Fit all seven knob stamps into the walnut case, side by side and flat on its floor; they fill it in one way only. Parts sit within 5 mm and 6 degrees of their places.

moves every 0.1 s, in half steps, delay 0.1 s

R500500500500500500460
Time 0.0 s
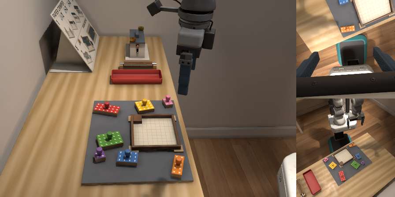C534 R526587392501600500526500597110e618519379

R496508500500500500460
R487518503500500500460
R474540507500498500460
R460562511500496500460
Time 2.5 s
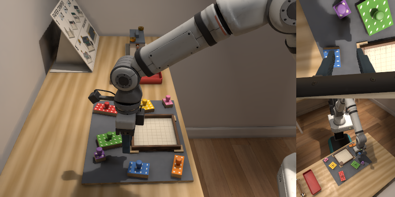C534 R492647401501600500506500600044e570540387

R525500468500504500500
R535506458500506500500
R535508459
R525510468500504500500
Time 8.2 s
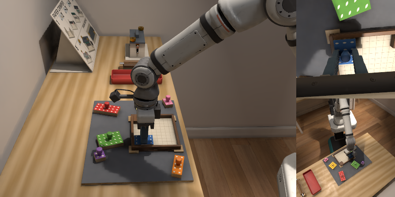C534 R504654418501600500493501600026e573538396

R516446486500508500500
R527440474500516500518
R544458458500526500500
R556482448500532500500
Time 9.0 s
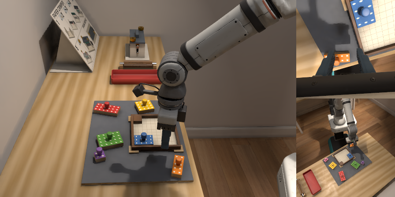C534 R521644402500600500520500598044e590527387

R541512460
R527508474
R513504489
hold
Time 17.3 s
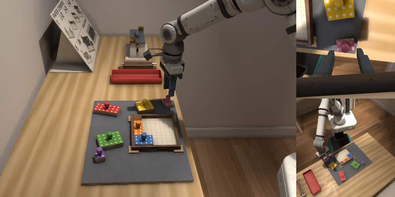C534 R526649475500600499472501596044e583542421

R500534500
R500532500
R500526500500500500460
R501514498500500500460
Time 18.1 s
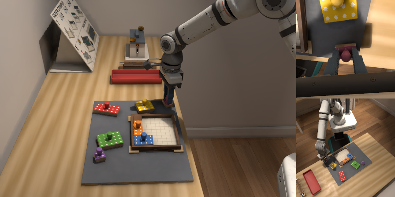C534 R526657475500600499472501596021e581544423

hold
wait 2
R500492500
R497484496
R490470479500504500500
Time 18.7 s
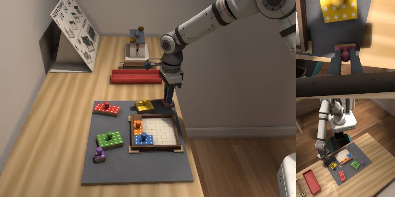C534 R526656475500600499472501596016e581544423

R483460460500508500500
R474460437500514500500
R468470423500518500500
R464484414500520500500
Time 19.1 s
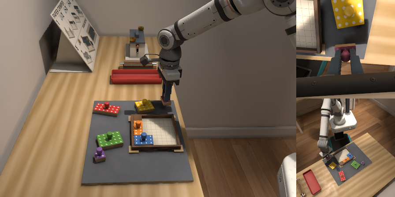C534 R522648465500600500480500598016e582539414

R462494413500518500500
R464500414498516499500
R463504415497512501500
R464506416
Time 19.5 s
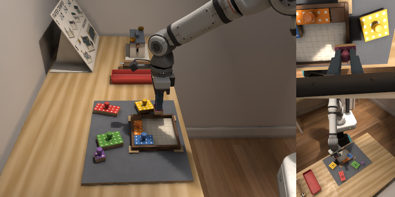C534 R515647448501600500491500600016e580537408

R466508422
R475506440
R483504462
R493502483
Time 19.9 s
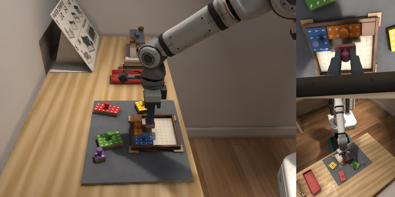C534 R508648432501600499494501600016e577537401

hold
hold
hold
R500504500
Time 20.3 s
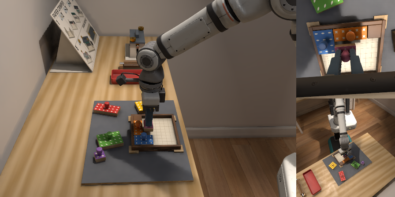C534 R507649430500600499494501600016e577537400

R500508500
R502514501
R500516500
R499518497
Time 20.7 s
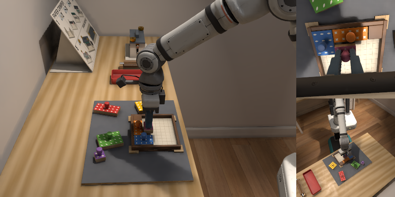C534 R507651430500600499494501600016e576538401

R497516496
R497514496
R497510496
R499506497
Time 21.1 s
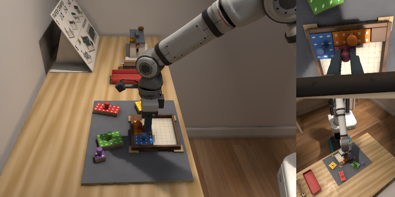C534 R507655430500600499494501600016e574539401

R500504500
hold
hold
R500500500500500500514
R500500500500500500510
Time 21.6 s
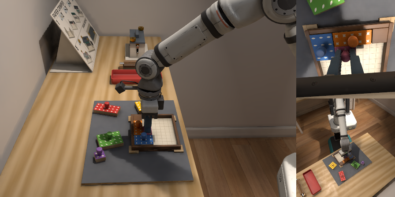C534 R506655430500600499494501600016e574539401

hold
hold
hold
hold
R500476500
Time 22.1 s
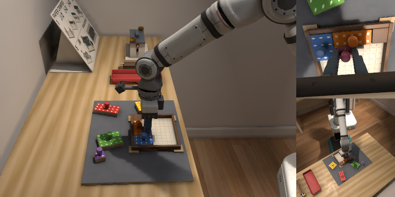C534 R506655430500600499494501600026e574539401

R496454498500498500518
R477442493500484500500
R454448485500470500500
R429468477500464500500
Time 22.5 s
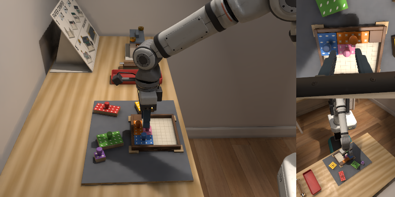C534 R503646428500600499486501599042e576538400

R414488471502466501500
R406506469500480500500
R412514470500494500500
R434518479
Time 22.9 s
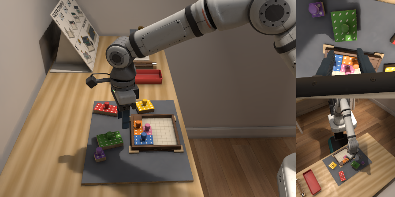C534 R485644423501600499467501595044e566544397

R458516485
R481508493
R495502497
hold
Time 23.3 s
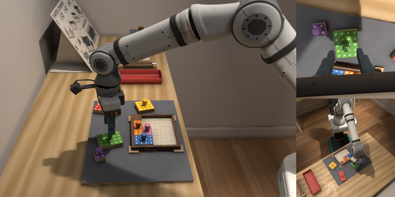C534 R477647420501600500468501595044e559551397

hold
R499510502
R499522502
R499534502
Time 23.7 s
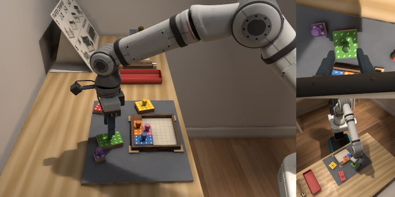C534 R477648420501600500468501595044e559551397

R500536500
R500532500
R500524500500498500460
R500514500500498500460
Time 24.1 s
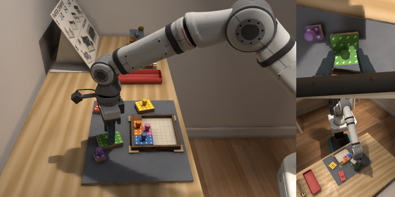C534 R477655420501600500467501595044e556554397

R500506500500500500460
R500502500500502500464
hold
hold
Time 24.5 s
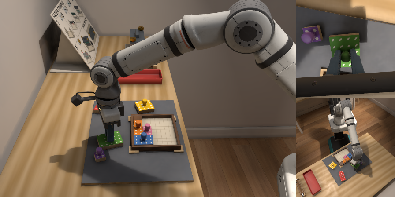C534 R477657420501600499468501595017e556555398

hold
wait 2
R503488499
R506474501
R521450502500502500500
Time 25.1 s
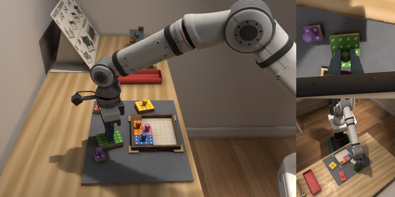C534 R477655420501600499468501595016e556555398

R542436501500508500500
R564436502500514500500
R580450503500516500500
R588472505500518500500
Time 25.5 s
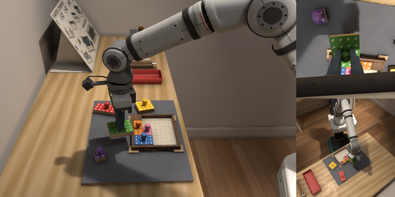C534 R487643420500600500474500597016e565545396

R590490504500518500500
R589498503499518497500
R586498504499518497500
R581498504501514498500
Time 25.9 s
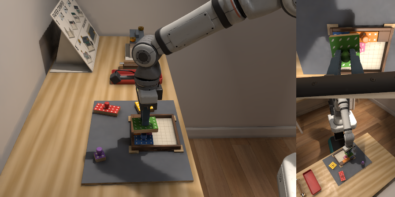C534 R506641421500600499487501599016e579534395

R575502503500510500500
R553516502
R529530501
R511536501
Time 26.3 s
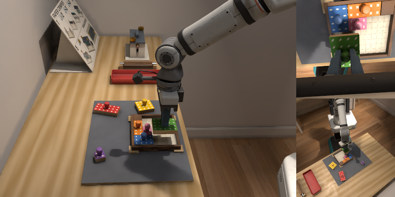C534 R520643422500600499493501600016e589529394

R503534499
R500520500
R500506500
hold
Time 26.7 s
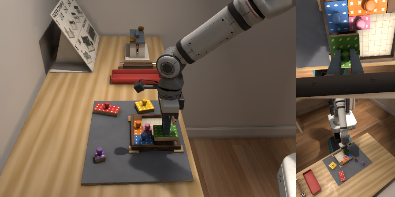C534 R520649422500600499493501600016e586531395

hold
R500504500
R498506499
R498508499
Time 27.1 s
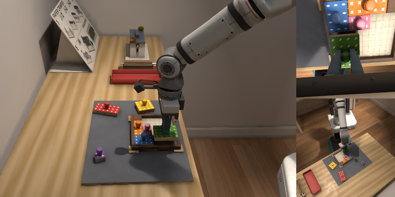C534 R521650422500600499493501600016e586531395

R500510500
R500514500
R500516500
R502516496
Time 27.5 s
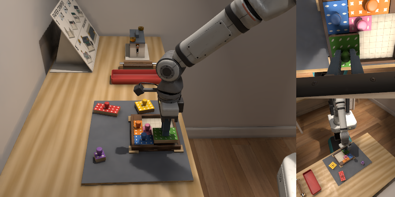C534 R520652422500600499493501600016e585531396

R502516496
R500512496
hold
R501502498
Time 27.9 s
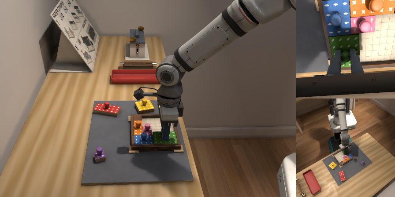C534 R520655421500600499493501600016e583533396

hold
hold
R500500500500500500515
R500500500500500500510
hold
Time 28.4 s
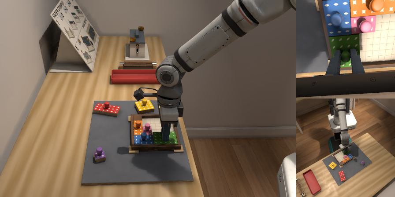C534 R520655421500600499494501600023e583533396

hold
hold
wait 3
R502478501
R499458502500502500518
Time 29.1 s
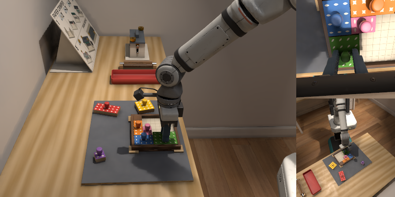C534 R520655421501600499493501600026e583533396

R491448509500504500500
R477454518500508500500
R454470537500514500500
R435490552500518500500
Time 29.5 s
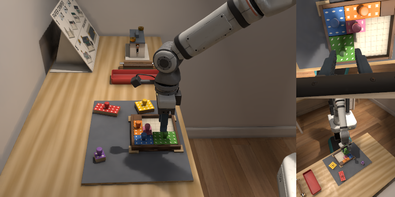C534 R517645424500600499498501600041e586531395

R420502564500518500500
R415502569500518500500
R415500569500518500500
R413500568500518500500
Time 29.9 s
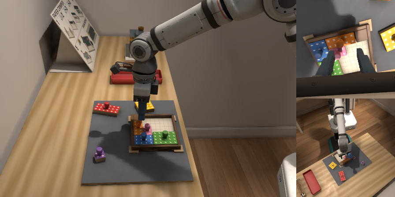C534 R498644439501600499513501599044e571542405

R412502570502516501500
R415504569502512501500
R418508568
R421510561
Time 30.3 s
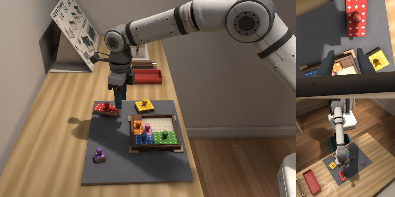C534 R479645454501600499522500598044e558560414

R440508546
R462504530
R484500514
hold
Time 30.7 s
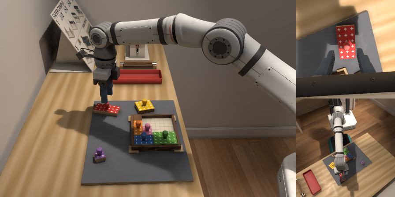C534 R470646461501600499522500598044e551572418

hold
hold
R499510502
R499522502
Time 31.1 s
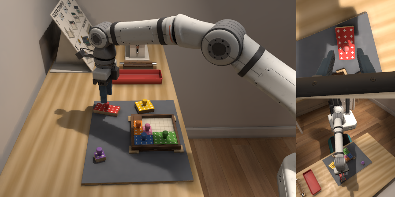C534 R470647461500600500522500598044e551573418

R501532503
R502536501
R500532500
R500524500500500500460
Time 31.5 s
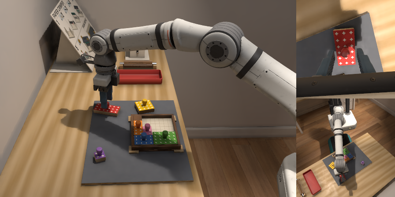C534 R470654461501600500522500598044e550575419

R500514500500500500460
R500506500500500500460
R500502500500500500463
hold
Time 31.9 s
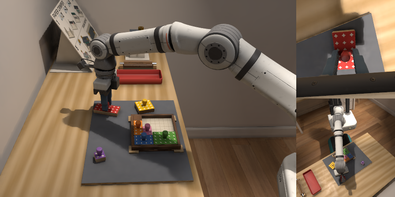C534 R470657461501600500522500598019e549577419

hold
hold
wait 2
R502490501500508500500
R504478500500518500500
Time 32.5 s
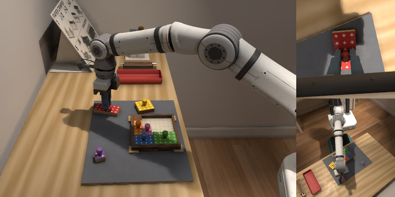C534 R470657461501600500522500598016e549577419

R516460495500526500500
R531448487500534500500
R549448480500538500500
R560458475500538500500
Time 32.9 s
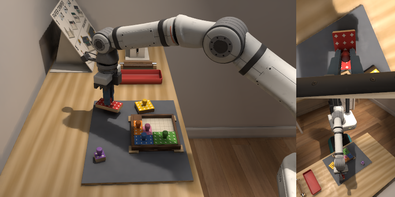C534 R473649460501600500539500592016e553569418

R566476473500538500500
R566490473498538499500
R566498473498538499500
R566498473500538500500
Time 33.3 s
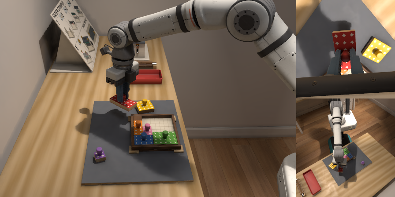C534 R487644455500600500564500577016e563553413

R567498471500538500500
R567498471498538499500
R566500473498538499500
R567500474501538498500
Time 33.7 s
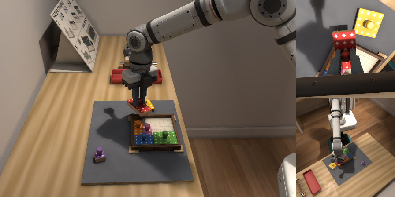C534 R502644448500600499585501553016e575541408

R567504474501538498500
R565508475500538500500
R559516477498538499500
R549520480498536499500
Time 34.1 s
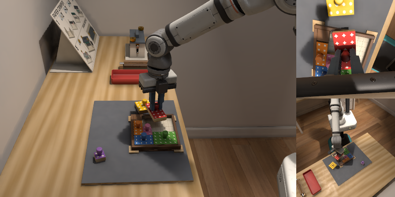C534 R515645443500600500595500530016e582535405

R530518486500530500500
R515510492500522500500
R506504497
R502502501500504500500
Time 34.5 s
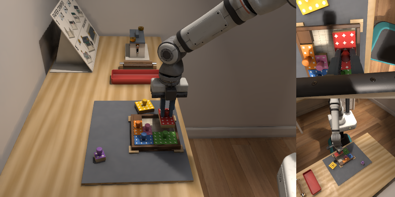C534 R522648440500600499600500508016e585533403

hold
hold
R500502500
R501506498
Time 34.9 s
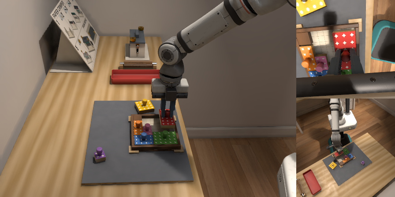C534 R523649440500600499600500506016e585533403

R501510498
R500510500
R500514500
R500516500
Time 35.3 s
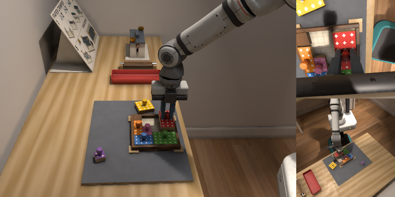C534 R523651440500600500600500507016e585533404

R503516499
R504514500
R504512500
R502506501
